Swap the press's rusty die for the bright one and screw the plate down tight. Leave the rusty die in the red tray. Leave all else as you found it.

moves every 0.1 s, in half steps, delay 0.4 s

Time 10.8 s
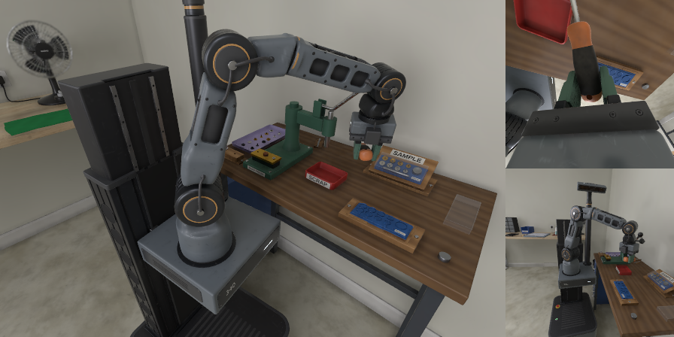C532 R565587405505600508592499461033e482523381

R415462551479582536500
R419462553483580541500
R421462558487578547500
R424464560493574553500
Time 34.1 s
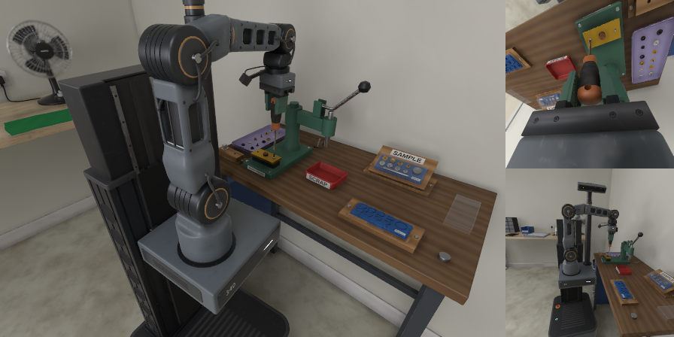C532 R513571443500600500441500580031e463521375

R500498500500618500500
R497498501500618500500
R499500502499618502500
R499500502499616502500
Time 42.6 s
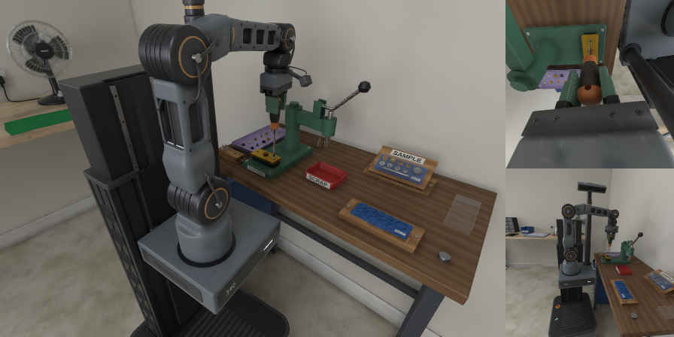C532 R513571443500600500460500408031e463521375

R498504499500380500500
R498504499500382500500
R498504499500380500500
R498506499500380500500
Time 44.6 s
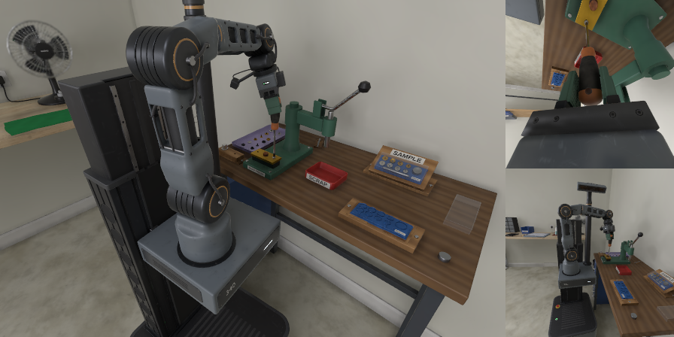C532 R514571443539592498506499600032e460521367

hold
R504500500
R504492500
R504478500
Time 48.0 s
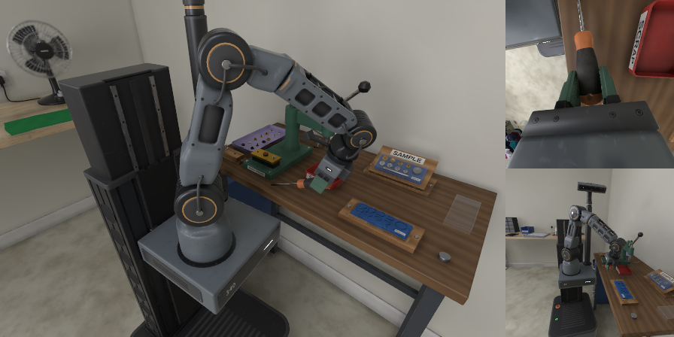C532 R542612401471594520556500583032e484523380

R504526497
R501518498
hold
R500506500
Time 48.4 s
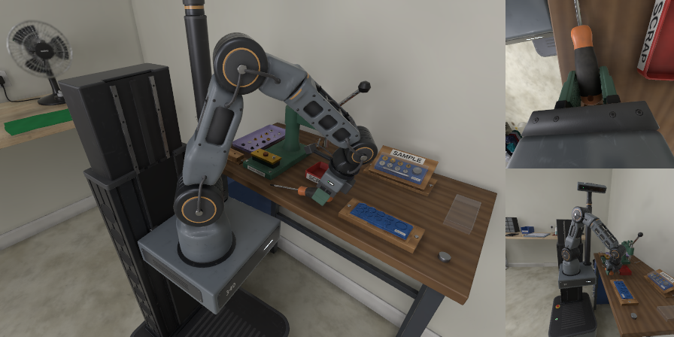C532 R544622400470593520556500583032e491526380

hold
hold
R500502500497500496517
hold
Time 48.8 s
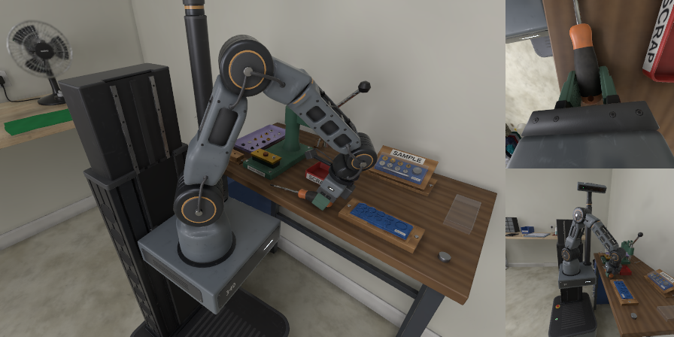C532 R544624399470593521556500583032e493526380

hold
hold
hold
hold
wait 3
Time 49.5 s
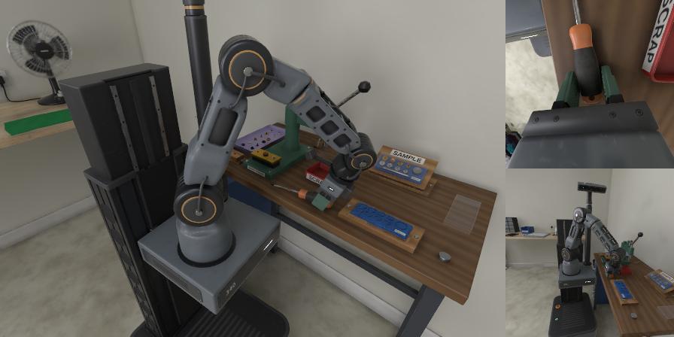C532 R544624400471594520556500583047e493526380

hold
R501494498
R504486497
R509472496
R508462497498502499508
R494452512490516488500
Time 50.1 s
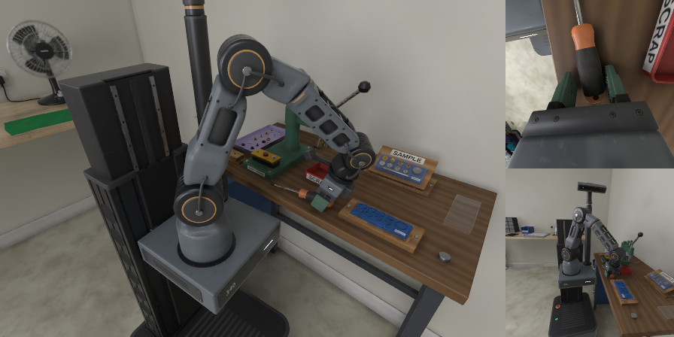C532 R544624400471594519556500583048e492526380

R473446535483532480513
R456448559479542476500
R455454571476544476500
R460464574478540482500
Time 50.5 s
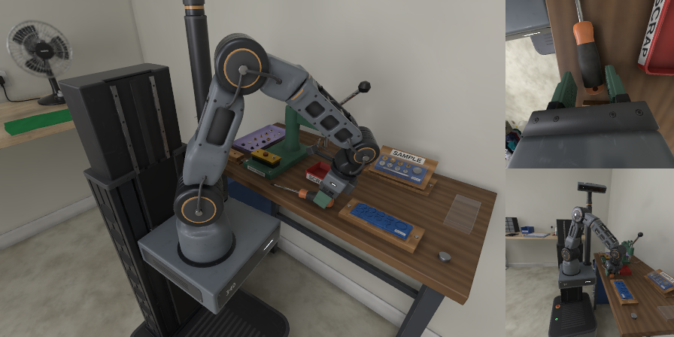C532 R545619399472594519557500582048e490525380

R468472567484534487500
R479482550488524492500
R488490532493514496500
R495496513496508500500
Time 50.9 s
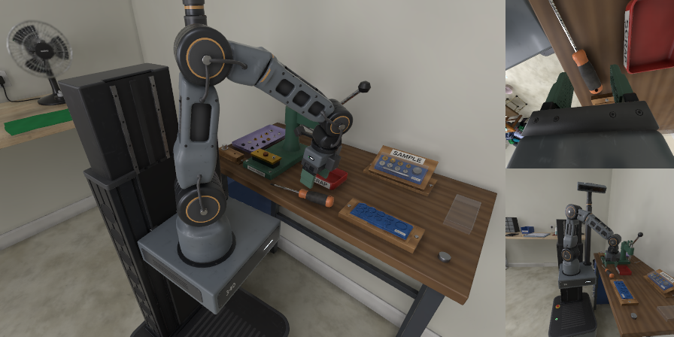C532 R537608411494600508579500561061e469521379

hold
R500500500
hold
B500500501
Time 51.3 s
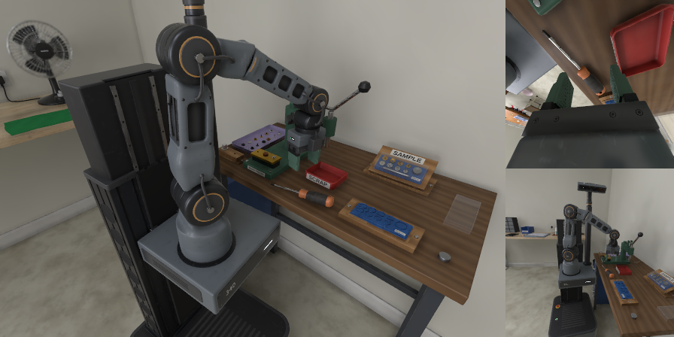C532 R533605421500600500587500549061e468521379

B497500510
B492500526
R496500503 B486499546
B481499560
B479499565
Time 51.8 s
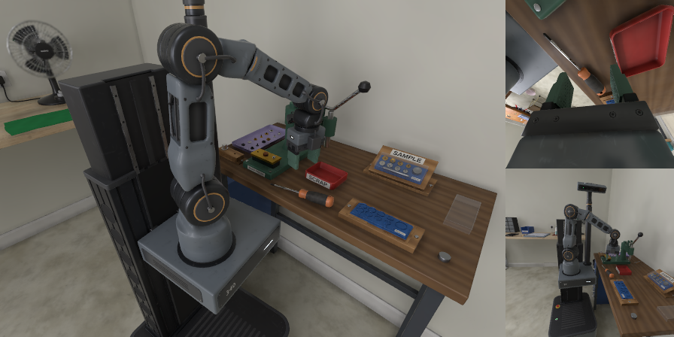C532 R533605421499600500588501548061e468521379

B479499564
B482499558
B486499546
B491500527
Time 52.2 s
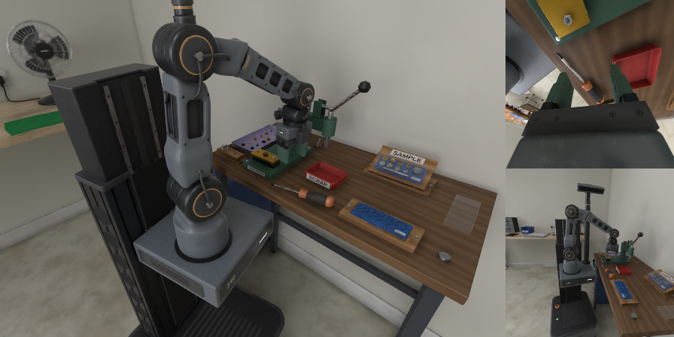C532 R522605435499600500580501559061e462521386

R503500499
R503500499
hold
hold
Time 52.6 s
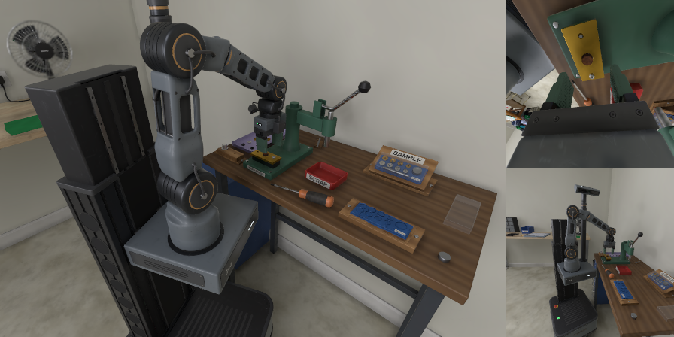C532 R508605448500600500571501571061e458521390

hold
hold
R500510500
R500522500500498500500
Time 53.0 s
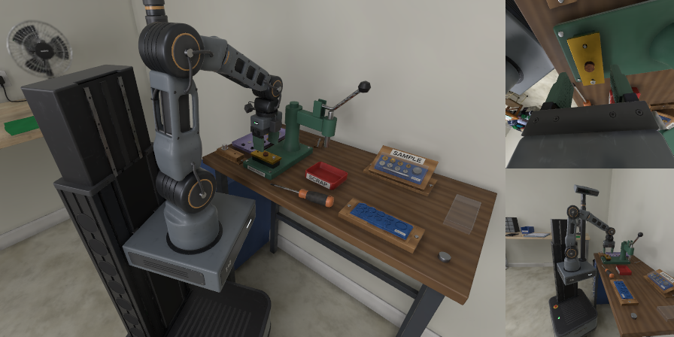C532 R507605449500600500570501572061e457521391

R500534500
R498542499
R498538499
R500528500
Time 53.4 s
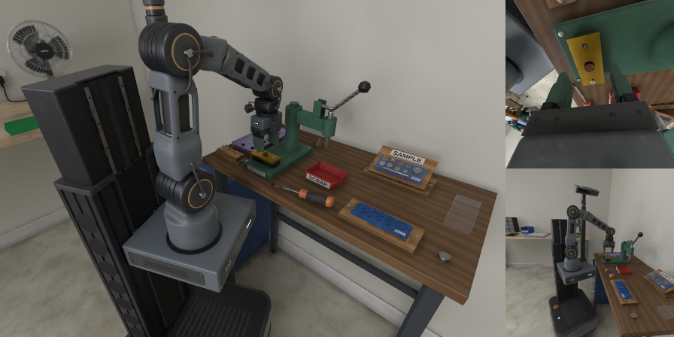C532 R507605449500600500570501572061e457521391

R500514500
hold
hold
R500500500500500500460
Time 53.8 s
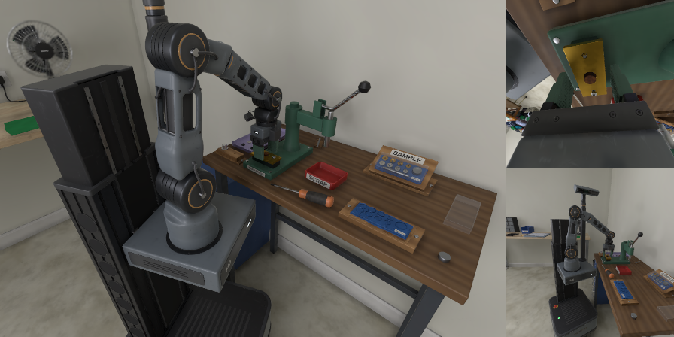C532 R507613449499600500569501572061e460521394

R500500500500500500460
R500500500500500500460
hold
R501498498500500500460
R501498498500500500490
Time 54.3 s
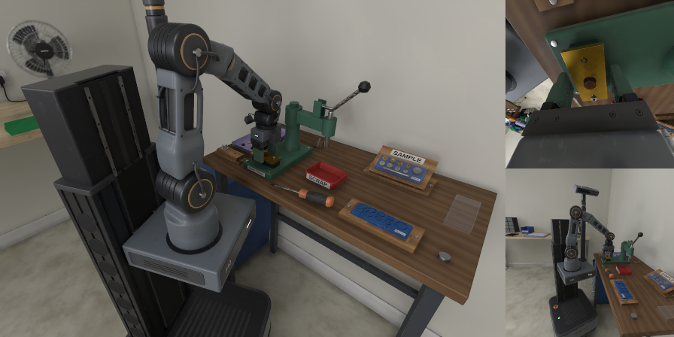C532 R507615449499600500569501572061e460521394

R500498500500500500490
R500490500500500500490
R500482500
R500482500
hold
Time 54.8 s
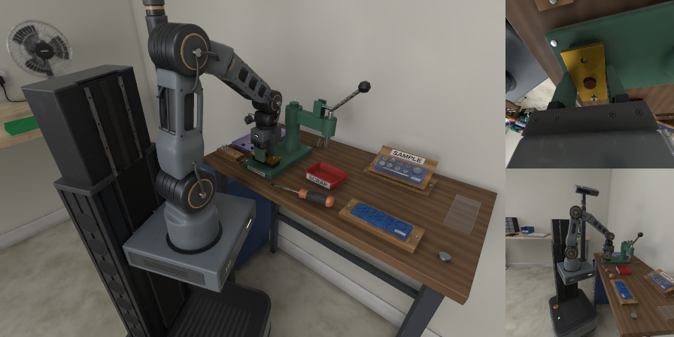C532 R507615449499600500569501572048e460521394

R500496500
hold
hold
hold
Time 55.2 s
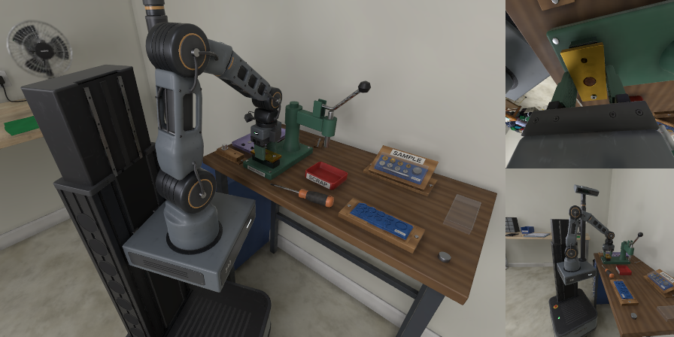C532 R507613449499600500569501572048e459521393

R500486500
R502474501
R508472506
R515478514
R529488531
R542498544
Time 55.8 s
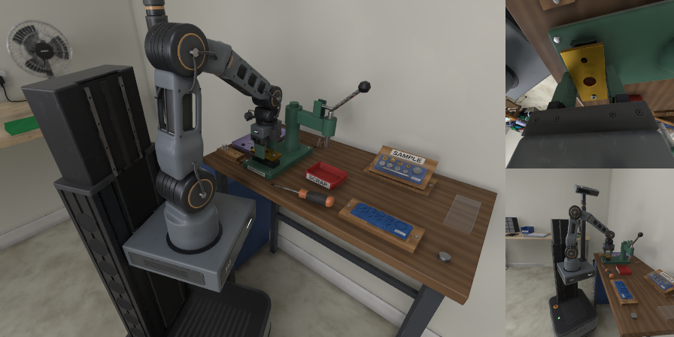C532 R507611449499600500569501572048e459521393

R547516549
R539532542
R523546525
R511552510
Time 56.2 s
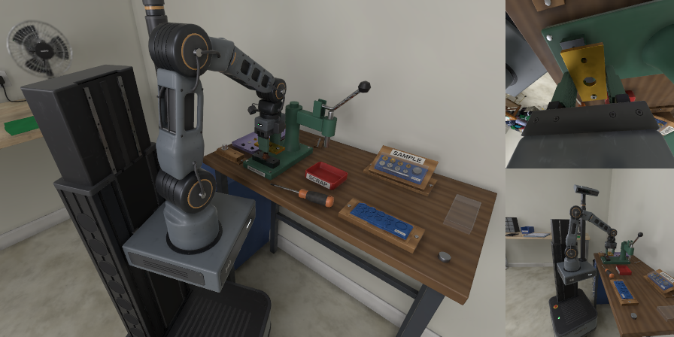C532 R511607454499600500569501572048e461521395

R502542501
R500526500
R498510499
hold
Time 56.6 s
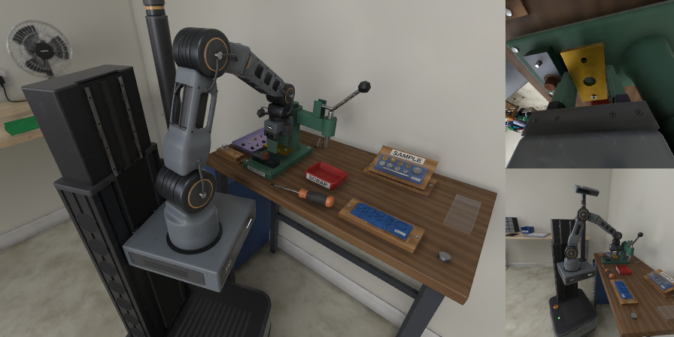C532 R518616461499600499569501572048e470525406

hold
R500500500500500500510
hold
hold
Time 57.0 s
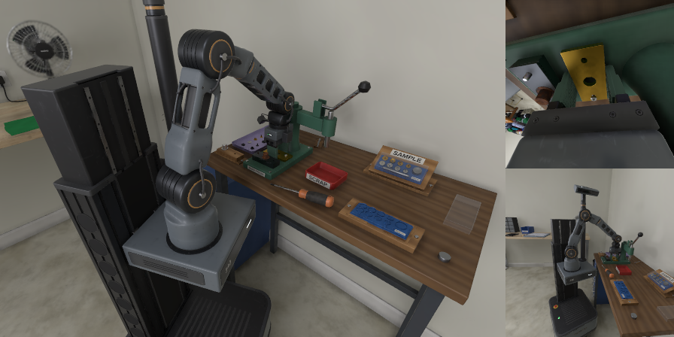C532 R518620461500600500569500572048e471525407

hold
hold
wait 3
R498484499
R498466499
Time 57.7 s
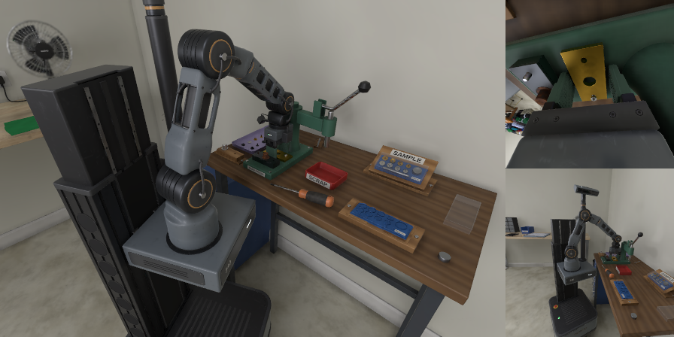C532 R518620461500600500569500572058e471525407

R497452496
R493448492500500500494
R480456478
R466470465500500500486
R457488453
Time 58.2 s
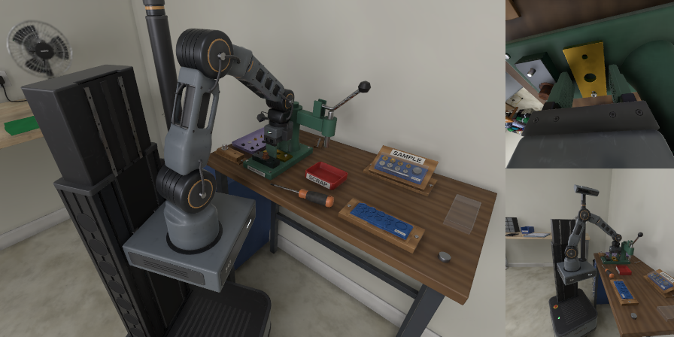C532 R518617461500600500569500572058e470525406

R455502452499500502484
R466516465
R482526482500500500494
R493528492
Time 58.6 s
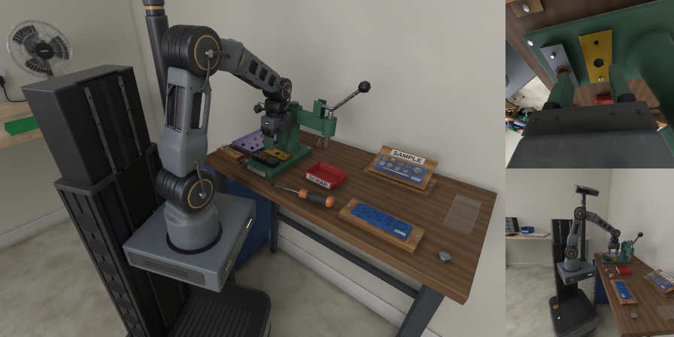C532 R513607456500600500569500572050e462522396

R497524496500500500468
R500518500
R500510500
hold
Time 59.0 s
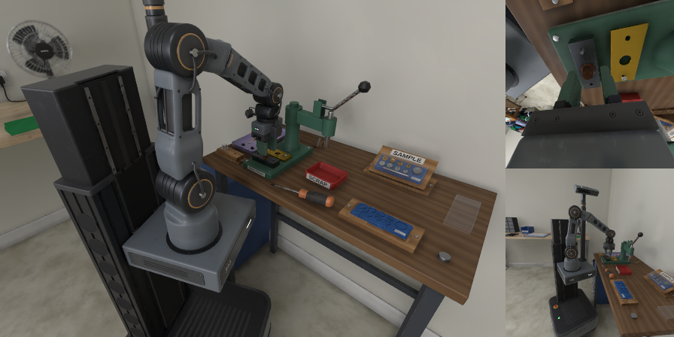C532 R507611450500600500569500572032e459521393

hold
R500498500
R500488500
R500472500
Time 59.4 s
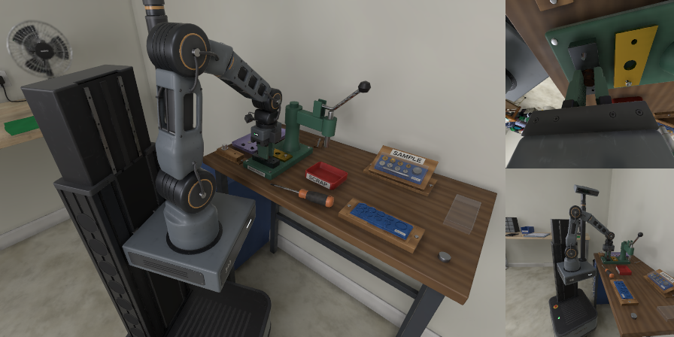C532 R507614449500600500569500572017e460521394

R504460497500502500500
R523460485505512503500
R548466468512526504500
R575478455518540505500
R593488446523548503500
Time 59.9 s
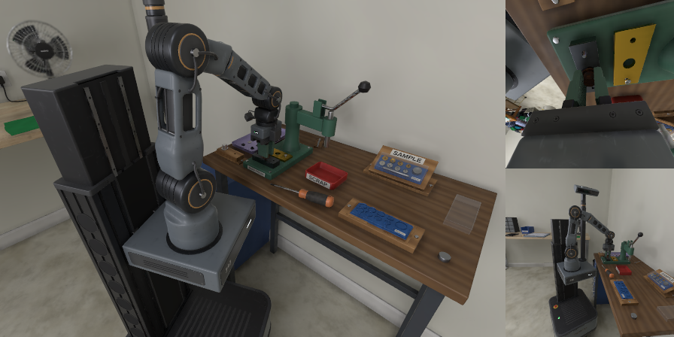C532 R507610449500600500569500572017e458521392

R603496443524552501500
R606500447523554498500
R608506452521554498500
R610512457520554497500
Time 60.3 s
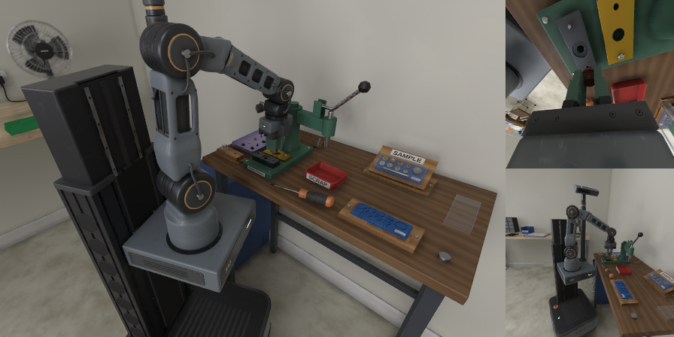C532 R518604442498599510583496556017e459521390

R601518466516548495500
R583524479510538494500
R553526493505522496500
R525524504
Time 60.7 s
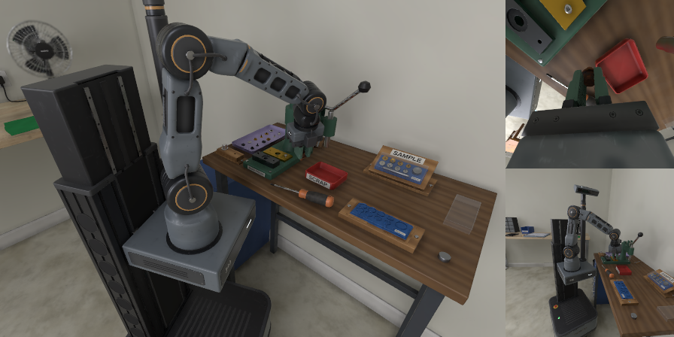C532 R540605432505596527598490519017e467522391

R505514507500502500500
R500506504
hold
hold
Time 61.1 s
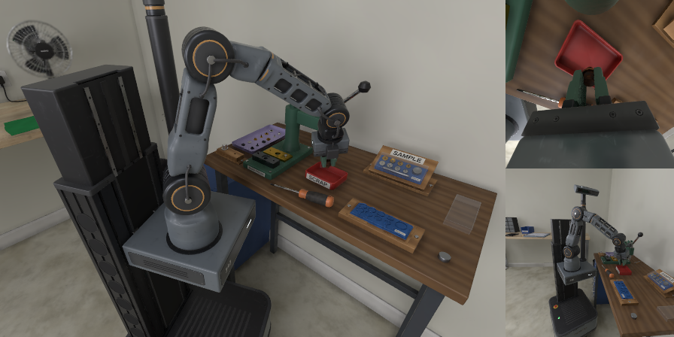C532 R554609428514594531599487496017e475524392

hold
R504496493502516505500
R508492488503536515500
R513490489508560524500
R514496491510576528500
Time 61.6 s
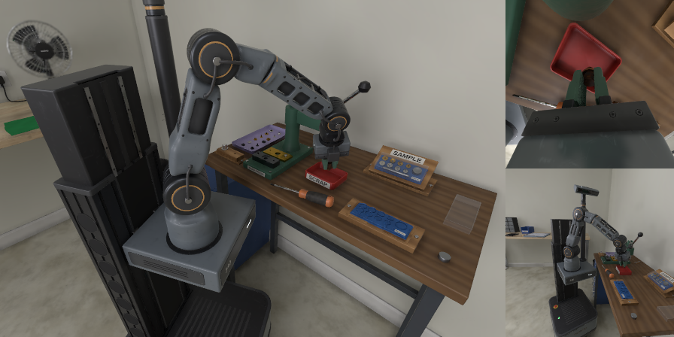C532 R555611429514594531599487496017e476524393

R507510504512580524500
R505524516511574517500
R502534521507546508500
R505536516
